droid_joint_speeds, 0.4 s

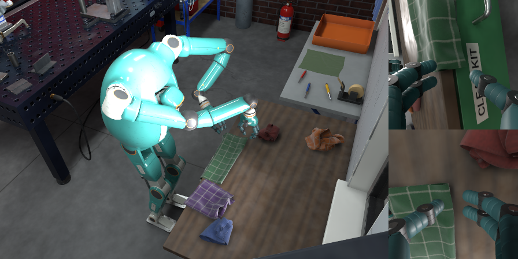R joints 73 -15 -21 42 24 -95 50, 493 141 842, 1 8 -100, 100 -7 0, 23, tips 0 -21 145, 12 20 147, -12 20 146. L joints 66 61 -129 131 -44 -69 125, 327 174 783, 75 -40 -53, -50 20 -85, 42, tips 0 30 146, 12 -29 147, -12 -29 146. Torso joints 485. Base. Camera 805 -1054 2078, -33 63 -70, 90 42 -4

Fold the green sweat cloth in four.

[-0.06, -0.02, -0.04, 0.01, -0.02, 0.03, -0.02, 0.81, 0.000, 0.000, 0.000, 0.000, 0.000, 0.000, 0.000, 0.000, 0.000, 0.00, 0.00, 0.00, 0.00, 0.00, 0.00, 0.00, 0.67, 0.000, 0.000, 0.000, 0.000, 0.000, 0.000, 0.000, 0.000, 0.000, 0.000, 0.000, 0.000, 0.000]
